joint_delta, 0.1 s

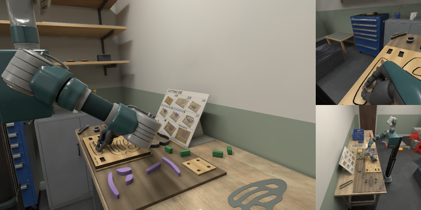R joints 55 17 -87 93 108 -70 -26, 264 127 48, -62 -16 -76, -25 97 0, 1, tips 16 35 124, 16 58 127, 7 44 68, -10 41 61, -21 40 55. Torso joints 819. Base. Camera 108 -782 416, 46 87 -19, 88 -48 -5

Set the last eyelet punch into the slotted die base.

R500500500500500500500501t500499500i500501500m500500500r500500500l500500499 B500500500
